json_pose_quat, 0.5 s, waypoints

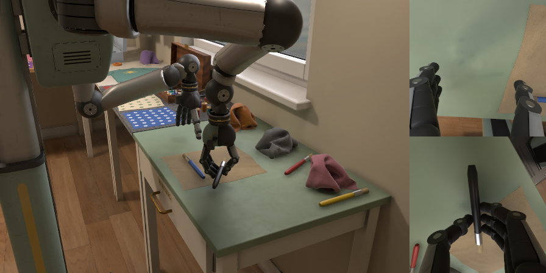R 394 -141 818, 1 0 -100, -80 60 0, 11, tips 0 -17 145, 23 12 146, 0 12 147, -23 12 146. L 443 197 819, 0 0 -100, 0 -100 0, 126, tips 0 76 145, 23 -74 147, 0 -74 147, -23 -74 147. Base. Camera -33 -996 1327, 38 84 -39, 91 -41 -1
{"right": {"position": [0.394, -0.141, 0.818], "rotation": [0.004, -0.446, 0.895, 0.001], "gripper": 0.011, "thumb": [0.000, -0.017, 0.145], "index": [0.023, 0.012, 0.146], "middle": [0.000, 0.012, 0.147], "ring": [-0.023, 0.012, 0.146]}, "left": {"position": [0.443, 0.197, 0.819], "rotation": [0.001, -1.000, 0.000, 0.001], "gripper": 0.126, "thumb": [0.000, 0.076, 0.145], "index": [0.023, -0.074, 0.147], "middle": [0.000, -0.074, 0.147], "ring": [-0.023, -0.074, 0.147]}, "base": [0.000, 0.000, 0.000]}

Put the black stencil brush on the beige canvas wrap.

{"right": {"position": [0.401, -0.044, 0.819], "rotation": [0.005, -0.627, 0.779, 0.003], "gripper": 0.000, "thumb": [0.000, -0.008, 0.142], "index": [0.023, 0.009, 0.145], "middle": [0.000, 0.006, 0.145], "ring": [-0.023, 0.008, 0.145]}, "left": {"position": [0.443, 0.197, 0.818], "rotation": [0.000, -1.000, 0.000, 0.000]}}
